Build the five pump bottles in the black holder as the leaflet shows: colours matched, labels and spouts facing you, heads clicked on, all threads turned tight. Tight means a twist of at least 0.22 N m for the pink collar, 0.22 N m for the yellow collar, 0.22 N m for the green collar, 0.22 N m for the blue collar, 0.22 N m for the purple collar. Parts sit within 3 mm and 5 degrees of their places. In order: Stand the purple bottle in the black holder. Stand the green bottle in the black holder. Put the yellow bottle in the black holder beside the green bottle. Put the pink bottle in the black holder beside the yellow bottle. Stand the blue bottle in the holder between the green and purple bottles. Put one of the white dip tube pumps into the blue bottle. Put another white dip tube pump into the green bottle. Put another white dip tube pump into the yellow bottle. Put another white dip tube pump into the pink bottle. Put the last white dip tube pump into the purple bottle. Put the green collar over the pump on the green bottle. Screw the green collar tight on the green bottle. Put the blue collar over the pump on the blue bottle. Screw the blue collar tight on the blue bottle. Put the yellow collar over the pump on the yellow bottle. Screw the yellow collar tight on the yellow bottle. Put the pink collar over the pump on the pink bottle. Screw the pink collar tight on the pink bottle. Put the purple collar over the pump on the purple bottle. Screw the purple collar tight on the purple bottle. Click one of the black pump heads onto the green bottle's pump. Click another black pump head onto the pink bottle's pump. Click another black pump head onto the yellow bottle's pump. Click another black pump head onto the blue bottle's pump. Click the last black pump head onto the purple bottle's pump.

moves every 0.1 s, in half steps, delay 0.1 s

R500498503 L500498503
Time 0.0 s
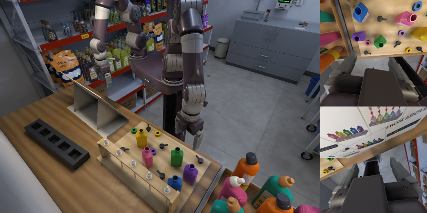C539 R420639478500600500440500580094e440522507 L528638371500600501441499581094e523528416

R500494503 L500492503
R500482503e500482500 L500480503e500482500
R500464503e500464500 L500464503e500464500
R500450503e501454502 L500450503e501454502
R500446503e505452506 L501446504e499452506
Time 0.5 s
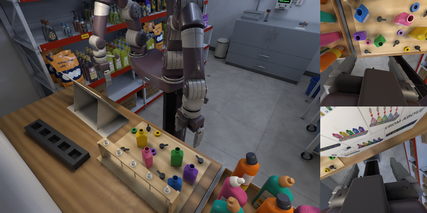C539 R419634478500600500440500580094e441518508 L528633371500600501441499581094e523525416

R501450504e504454505 L501448504e501454504
R501458504e500458500 L500456503e500458500
R501460502e499460498 L500458503e500460497
R501462502e498460497 L500460503e500460497
R500468503e494462492 L501468502e501464494
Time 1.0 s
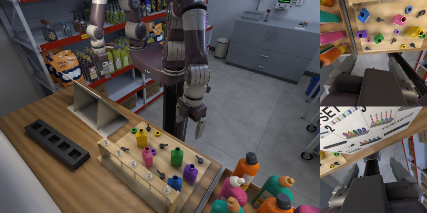C539 R420622478500600500440500580094e441506508 L528621371500600501441499581094e523513417

Re494478492 L500482503e501478494
L500494503
hold
R500496503
hold
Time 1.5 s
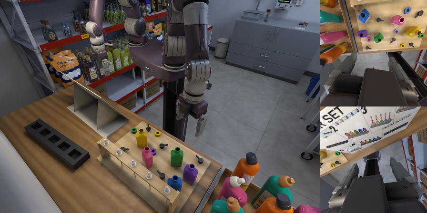C539 R420619478500600500440500580094e440502507 L528618370500600501441499581094e523508416

hold
B500500503
B501500510
B502499518
B503499526
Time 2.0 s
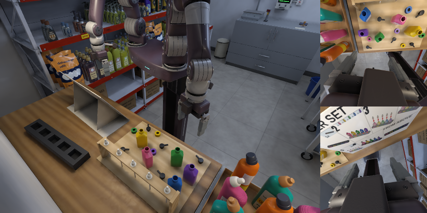C539 R420619477500600500439500579094e440501507 L530618371500600501440499580094e524508416

B504499534
B505499541
B505498548
B506498554
B507498561
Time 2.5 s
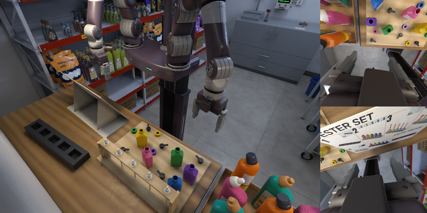C539 R423619464500600500428500570094e439501498 L547618376500600501429499570094e533508419

B508498566
B508498571
L499498503 B508498575
B509498579
B509498581
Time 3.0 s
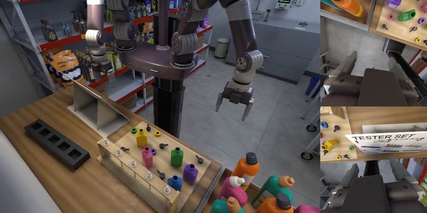C539 R432619444500600500413500549094e439501480 L575618390500600501413499550094e550508428

B509497584
B509497585
B510498586
B510498585
B510497584
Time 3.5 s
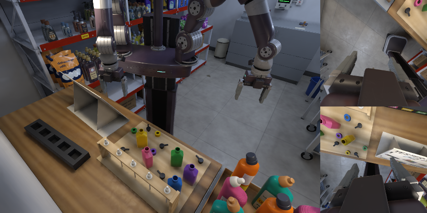C539 R450619423500600500402500520094e445501460 L603618415499600501402499521094e567508444

B509497583
B509498581
B509498578
B508498573
B508498568
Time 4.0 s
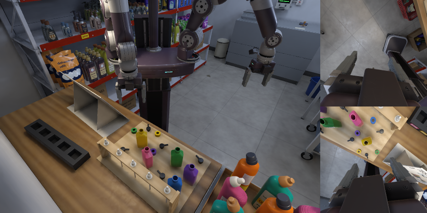C539 R472619409500600500401500490094e457501443 L620618447499600501400499491094e578508464

B507498564
B507498558
B506498552
B505499545
B504499538
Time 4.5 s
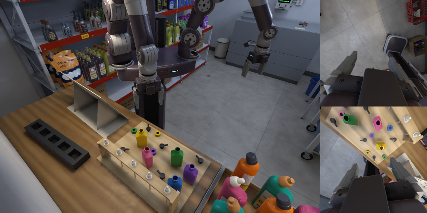C539 R491619403500600500405500469094e469501433 L627618472499600500405499469094e582508480

B503499531
B502499523
B502499515
hold
hold
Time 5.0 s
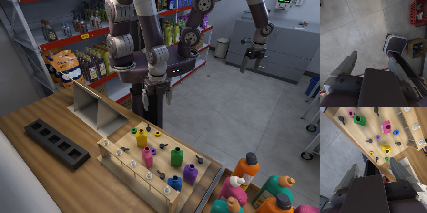C539 R499619402500600500408500460094e475501429 L628618483499600500408499461094e583508488

hold
hold
hold
E489500
E465501
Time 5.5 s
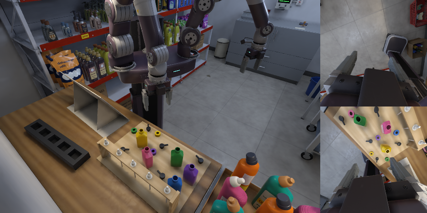C539 R499619402500600500408500460094e475501429 L628618483499600500408499461094e583508488

E433502
E400503
E373504
E355505
E348505
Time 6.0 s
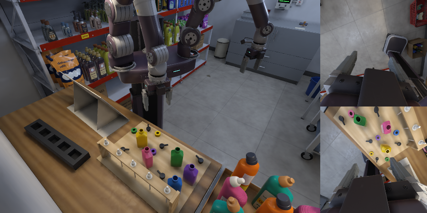C539 R498619402500600500408500460094e475501429 L628618483499600500408499461094e583508488

E352505
E367504
E392504
E426502
hold
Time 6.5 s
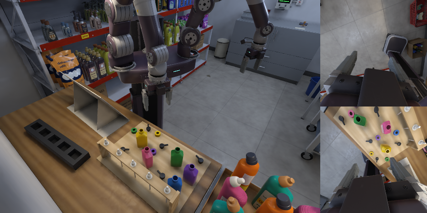C539 R498619402500600500408500460094e475501429 L628618483499600500408499461094e583508488

hold
hold
hold
hold
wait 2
R508506483500510500484
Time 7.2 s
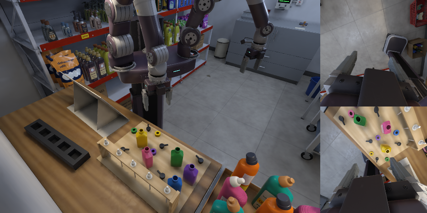C539 R498619402500600500408500460094e475501429 L628618483499600500408499461094e583508488

R524516462500520500500
R542528434500534500500
R555536414500546500500
R562542406499552498500
R562546403497554499500
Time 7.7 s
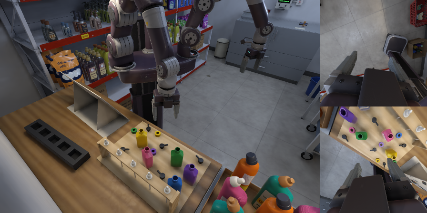C539 R509625387499600501401499487078e482509419 L628618483499600500408499461094e583508488

R562548403497556499500
R562552406497556499500
R562556406496556498500
R559560409496554498500
R550566425498546497500
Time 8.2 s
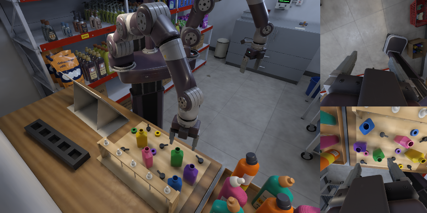C539 R526639362499600501407499537078e494531402 L628618483499600500408499461094e582508488

R537566442498534497500
R519556467496520498500
R506542487
R500522500497502499500
R498506501
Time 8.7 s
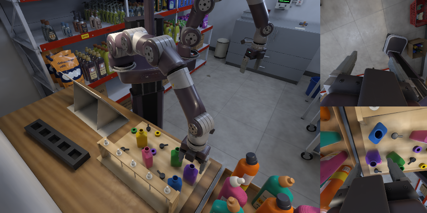C539 R534654352499600500417499556078e499553394 L628618483499600500408499461094e582508488

hold
hold
hold
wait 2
R495498503
hold
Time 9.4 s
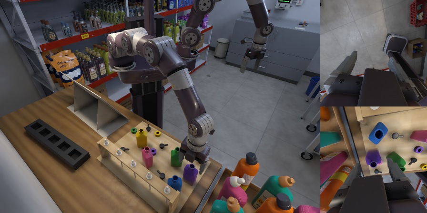C539 R534654352500600500418500557078e499554394 L628618483499600500408499461094e583508488

hold
hold
R500514504
R504534507501502497500
R504556507
R503566505500502500500
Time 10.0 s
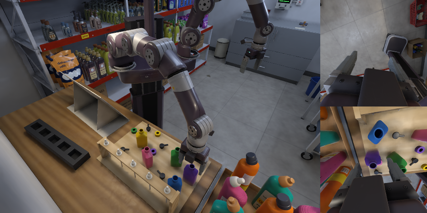C539 R534658352500600500418500557078e500556394 L628618483499600500408499461094e583508488

R499558503
R498538501
R498518501
hold
hold
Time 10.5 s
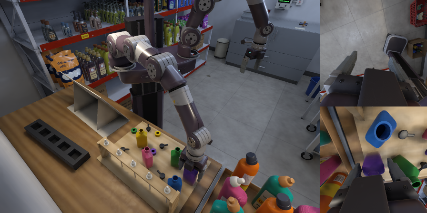C539 R535670353500600500418499558078e501568393 L628618483499600500408499461094e582508488

hold
hold
R497498502499500498460
R497498502499500498460
R497498502500500500460
hold
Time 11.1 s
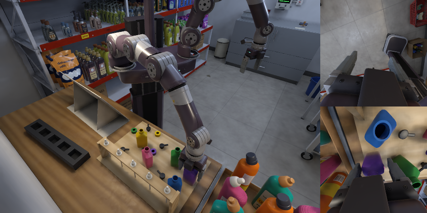C539 R535670353500600500418500558078e501567393 L628618483499600500408499461094e583508488

hold
R497498499500500500460
R497498499500500500490
R498498501500500500490
R495484503500500500490
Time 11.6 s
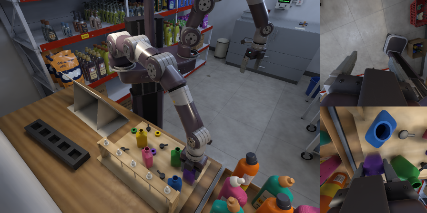C539 R535670353500600500418500558053e501567393 L628618483499600500408499461094e583508488

R492460502
R472436508
R441422518
R413418530502498499500
R395420539
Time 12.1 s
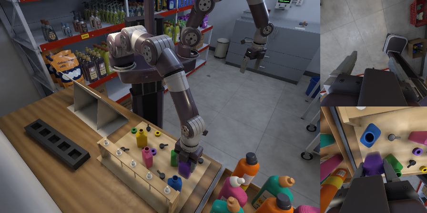C539 R527657355501600499418501558053e498553394 L628618483499600500408499461094e583508488

R384426548
R384430555
R384440560
R383452565
R378472568
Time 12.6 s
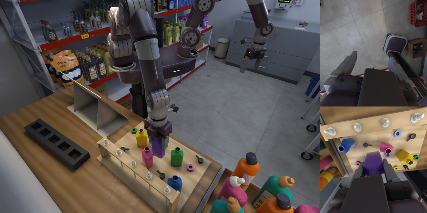C539 R497639368502600499418502557053e481525400 L628618483499600500408499461094e583508488

R375492572
R375508572
R376516574e433486499 Le500502500
R376518574
R378516573
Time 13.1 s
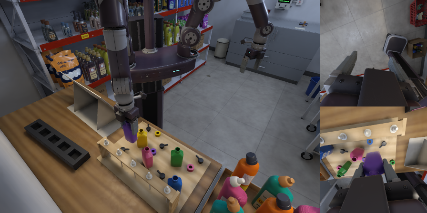C539 R465639386501600500418501557053e462515405 L628618483499600500408499461094e583508488

R376514569e407506520 Le500498500
R373514564e400510536 Le500496500
R369514558500500500500e395514544 Le500496500
R364512546500498500500e396514545 Le500496500
R362510536e399516546 Le502496499
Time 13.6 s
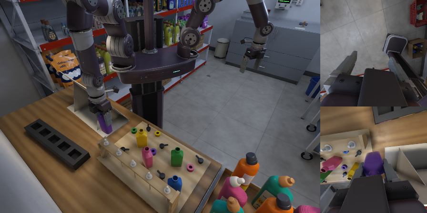C539 R432643401500600500418500557053e438517411 L628618483499600500408499461094e583508488

R360510532
R358510533
R358510533
R358508533501498502500
R358508533
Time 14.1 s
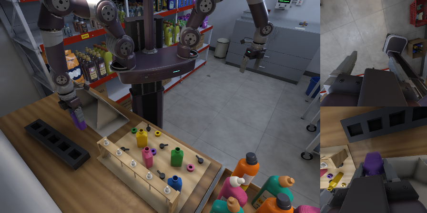C539 R396646409502600499417502556053e413521422 L628618483499600500408499461094e583507488

R359508535
R359508535
R359506535
R362506536502498503500
R362506536
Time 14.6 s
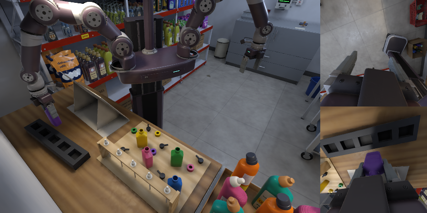C539 R359648417502600500417502555053e395531432 L628618483499600500408499461094e583507488

R361508537
R373516534499498503500
R394526530
R427534522
R460540511
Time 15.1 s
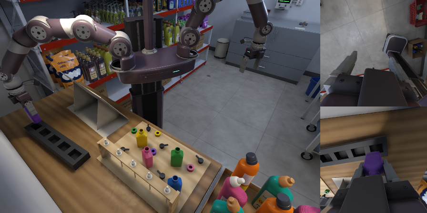C539 R328652425502600500416502554053e380550439 L627617483499600500408499461094e583507488

R484532505
R497516502
hold
hold
hold
hold
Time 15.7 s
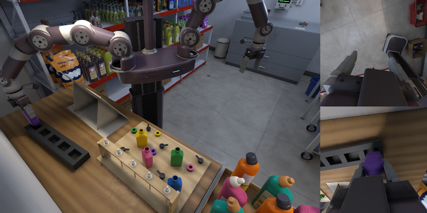C539 R324658426501600500416501554053e377559440 L628617483499600500408499461094e583507488

hold
hold
R505498497
hold
hold
R503498501
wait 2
R502506496
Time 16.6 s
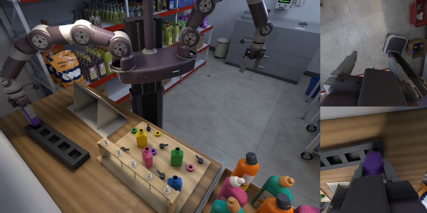C539 R325658426501600500416501554053e377558440 L628617483499600500408499461094e583507488

R504518491
R505534490501498502500
R505544492
R504544495
R502536499
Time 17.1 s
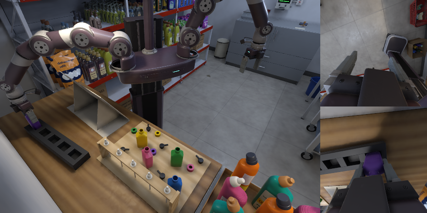C539 R325666424500600500415500553053e377564438 L628618483499600500408499461094e583507488

R503520501
R503506501
hold
hold
R500500500500500500500
hold
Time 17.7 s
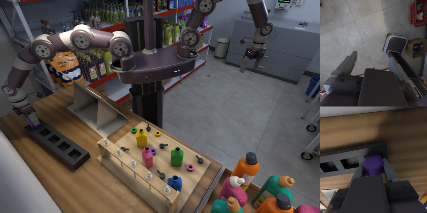C539 R325669424499600500415499553053e377568438 L628618483499600500408499461094e583507488

hold
hold
hold
R500498500
hold
hold
hold
R503498501500500500521
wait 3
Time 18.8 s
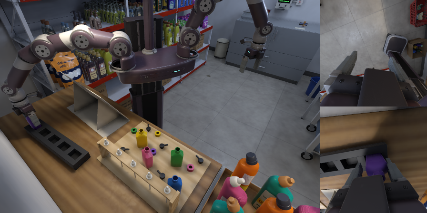C539 R325669424499600500415500553074e377568438 L628617483499600500408499461094e583507488

hold
R502488499
R502472499499500498500
R500442500
R503418501
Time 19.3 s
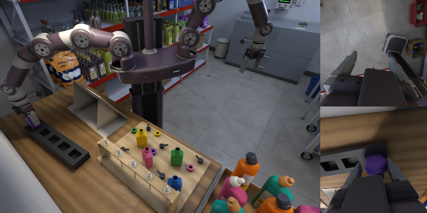C539 R325667423500600500415500553074e377565438 L628617483499600500408499461094e583507488

R518414496502502499500
R541428491502506499500
R576448479500512500500
R609464471500516500500
R627476466501518497500
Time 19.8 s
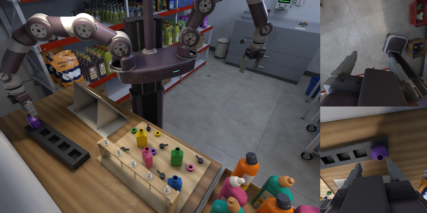C539 R333649421499600500418499557074e383545437 L628617483499600500408499461094e583507488

R634482466501518497500
R636484465501520497500
R635486464501520497500
R635488464501520497500
R636490465499520498500
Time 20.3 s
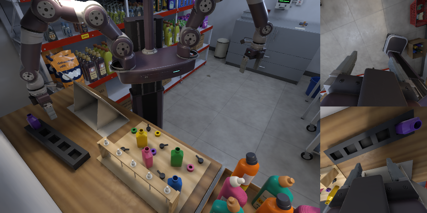C539 R367644413499600500429499570074e399527430 L628618483499600500408499461094e583507488

R634490466499520498500
R634490466498520497500
R634492466500522496500
R634494466501522497500
R633494465499522498500
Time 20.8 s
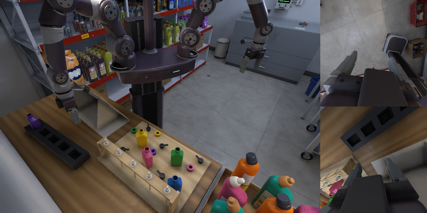C539 R403642404499600500444499583074e418519421 L628618483499600500408499461094e583507488

R633496465499520498500
R633498465498520497500
R634498466500522496500
R634500466500522496500
R633500465499520498500
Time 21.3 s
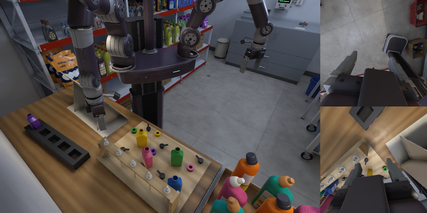C539 R438641395499600500461499592074e442516412 L628618483499600500408499461094e583507488

R633502465499520498500
R633504465500520496500
R633506465500520496500
R633508465498520497500
R634510466498520497500
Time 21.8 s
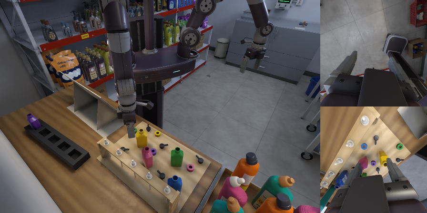C539 R473642386498600500479499598074e466519408 L628618483499600500408499461094e583507488

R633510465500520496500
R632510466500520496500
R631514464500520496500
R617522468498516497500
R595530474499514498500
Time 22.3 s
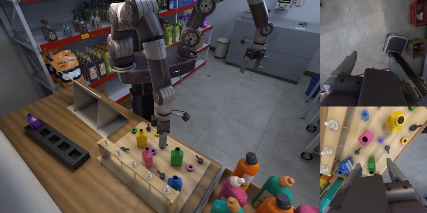C539 R508645377499600500497500600074e487528406 L628618483499600500408499461094e583507488

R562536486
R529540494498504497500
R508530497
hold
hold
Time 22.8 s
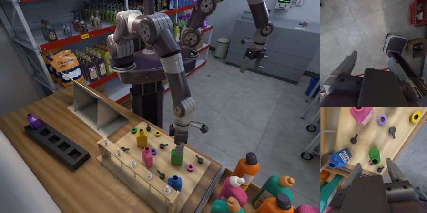C539 R522654373499600500504500600074e496539403 L628618483499600500408499461094e583507488

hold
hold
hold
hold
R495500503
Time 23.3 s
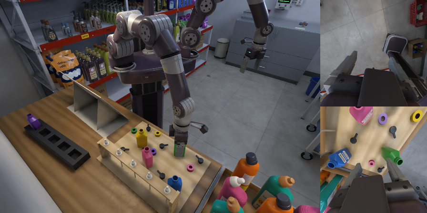C539 R523654373500600499504501600074e496540403 L628618483499600500408499461094e583507488

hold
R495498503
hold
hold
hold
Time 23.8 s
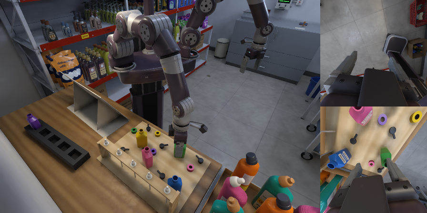C539 R522654374500600499504501600074e496539403 L628618483499600500408499461094e583507488

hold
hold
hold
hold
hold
